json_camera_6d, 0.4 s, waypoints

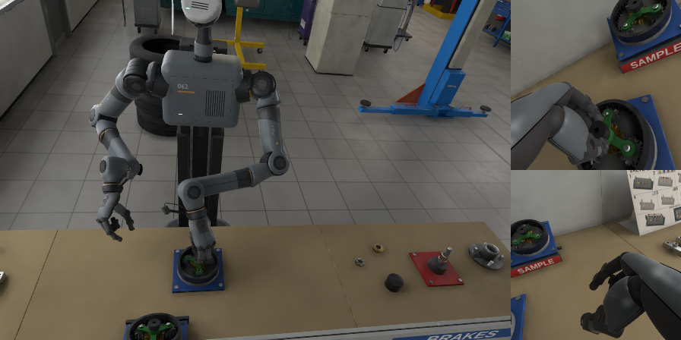R -435 206 1146, 46 83 30, -55 53 -64, 23, tips 17 19 124, 26 73 125, 6 44 75, -13 41 67. L -187 284 1151, -13 78 61, -54 -58 61, 23, tips 17 -27 123, 25 -67 125, 6 -66 124, -14 -43 56. Base. Camera 1034, 13 -78 -62
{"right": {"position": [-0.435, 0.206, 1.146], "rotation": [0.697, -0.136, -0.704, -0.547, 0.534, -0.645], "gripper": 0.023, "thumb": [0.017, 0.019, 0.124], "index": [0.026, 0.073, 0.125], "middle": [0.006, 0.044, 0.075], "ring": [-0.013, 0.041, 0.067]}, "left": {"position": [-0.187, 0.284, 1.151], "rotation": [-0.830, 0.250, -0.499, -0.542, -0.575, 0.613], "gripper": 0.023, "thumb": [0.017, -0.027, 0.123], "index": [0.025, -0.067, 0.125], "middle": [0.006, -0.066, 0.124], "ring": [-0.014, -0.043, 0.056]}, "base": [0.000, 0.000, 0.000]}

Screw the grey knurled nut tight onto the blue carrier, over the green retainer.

{"right": {"position": [-0.435, 0.206, 1.146], "rotation": [0.697, -0.136, -0.704, -0.547, 0.534, -0.645], "gripper": 0.023, "thumb": [0.017, 0.019, 0.124], "index": [0.025, 0.073, 0.125], "middle": [0.006, 0.044, 0.074], "ring": [-0.013, 0.041, 0.067]}, "left": {"position": [-0.187, 0.284, 1.151], "rotation": [-0.984, -0.030, -0.176, -0.118, -0.628, 0.769], "gripper": 0.008, "thumb": [0.019, -0.047, 0.117], "index": [0.024, -0.056, 0.121], "middle": [0.006, -0.057, 0.121], "ring": [-0.013, -0.043, 0.057]}, "base": [0.000, 0.000, 0.000]}
